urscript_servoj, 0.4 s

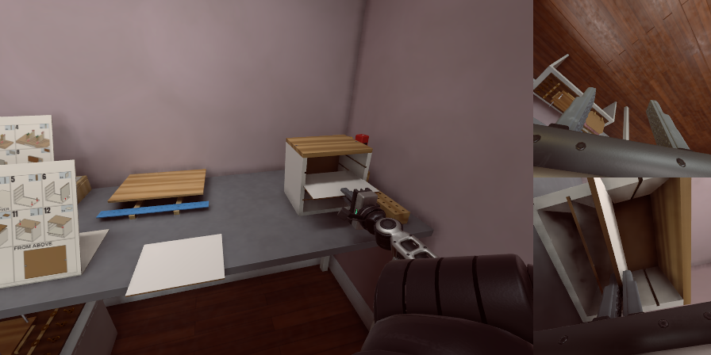R joints -35 36 51 89 120 0 19, 297 -738 881, 77 -64 0, 0 0 100, 4. L joints 101 50 -98 35 96 -88 -15, 556 533 957, 16 -1 -99, -1 100 -1, 70. Torso joints 337. Base. Head -52 25. Camera 97 -73 1243, 56 -71 -43, -79 -62 0
servoj([-0.6194, 0.6229, 0.8978, 1.5591, 2.0949, -0.0051, 0.3234]) # right
rq_move(245) # right
servoj([1.7694, 0.8804, -1.7032, 0.6149, 1.6767, -1.5286, -0.2596]) # left
rq_move(93) # left
set_torso([0.337])
set_base([0.000, 0.000, 0.0000])
set_head([-0.9054, 0.4425])

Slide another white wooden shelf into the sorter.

servoj([-0.3909, 0.7245, 0.8260, 1.3349, 2.0505, -0.0715, 0.2900]) # right
rq_move(255) # right
servoj([1.7691, 0.8813, -1.7029, 0.6151, 1.6771, -1.5282, -0.2602]) # left
set_base([0.000, 0.000, -0.0004])
